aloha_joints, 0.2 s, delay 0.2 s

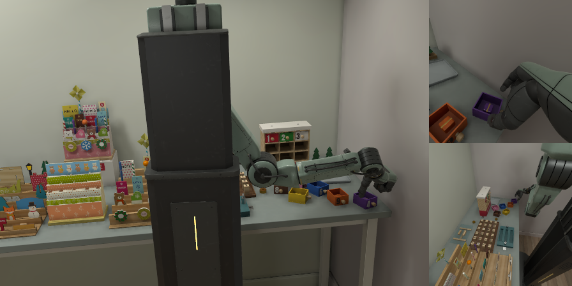R joints 94 26 75 41 -74 -24, 207 -628 70, 42 12 -90, 44 -89 9, 43, tips 20 14 149, 19 99 150, 8 52 89, -13 48 79. Torso joints 665. Base. Camera -1219 -98 781, 94 3 -33, 1 -100 -5
[1.639, 0.454, 1.306, 0.708, -1.296, -0.427, 0.37, 0.020, 0.014, 0.149, 0.019, 0.099, 0.150, 0.008, 0.052, 0.089, -0.013, 0.048, 0.079, 0.665, 0.000, 0.000, 0.000]

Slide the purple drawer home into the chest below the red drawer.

[1.637, 0.453, 1.240, 0.721, -1.244, -0.472, 0.37, 0.019, 0.014, 0.149, 0.019, 0.099, 0.150, 0.008, 0.052, 0.089, -0.013, 0.048, 0.079, 0.665, 0.000, 0.000, 0.000]
